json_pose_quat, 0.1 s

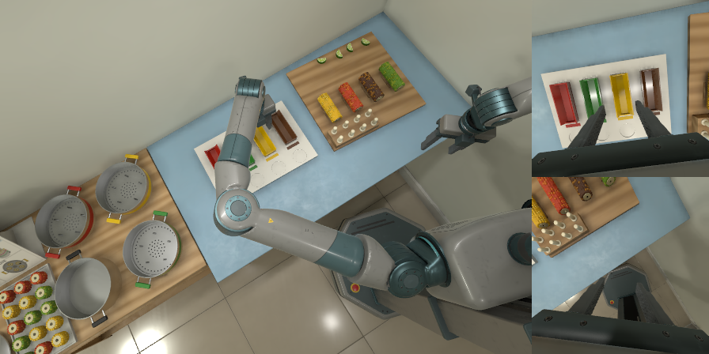R 364 -54 198, 0 0 -100, -45 -89 0, 72. L 623 470 127, 0 0 -100, 23 -97 0, 69. Base. Camera 187 499 1086, 26 -1 -96, -27 -96 -7
{"right": {"position": [0.364, -0.054, 0.198], "rotation": [0.002, -0.972, 0.233, 0.000], "gripper": 0.072}, "left": {"position": [0.623, 0.470, 0.127], "rotation": [0.002, -0.993, -0.118, -0.001], "gripper": 0.069}, "base": [0.000, 0.000, 0.000]}

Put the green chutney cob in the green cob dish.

{"right": {"position": [0.363, -0.057, 0.196], "rotation": [0.000, -0.972, 0.233, -0.001]}, "left": {"position": [0.639, 0.388, 0.138], "rotation": [-0.001, -0.993, -0.116, -0.001]}}
